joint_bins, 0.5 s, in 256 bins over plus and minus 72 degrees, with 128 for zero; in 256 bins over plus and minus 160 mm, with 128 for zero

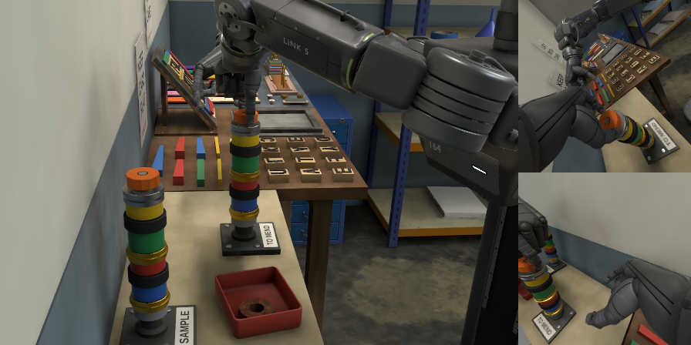R joints 123 80 -108 119 -79 50 -128, 484 -238 1058, 0 59 -81, 100 0 0, 39, tips 13 4 105, 12 75 105, 6 37 62, -8 34 55, -18 33 50. L joints 105 13 -83 74 124 -73 -38, 487 -86 1082, 1 0 -100, 20 98 0, 18, tips 19 -19 104, 12 -62 105, 5 -38 53, -8 -36 47, -18 -35 43. Torso joints 643. Base. Camera 783 724 1346, -34 -86 -39, -93 36 3

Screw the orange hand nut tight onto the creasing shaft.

128 128 128 128 128 128 128 125 128 128 128 128 128 128 128 128 128 128 128 128 128 128 128 132 128 124 127 133 129 126 67 136 160 142 122 94 144 128 128 128 128 128 128 128 128 128 127 128 128 128
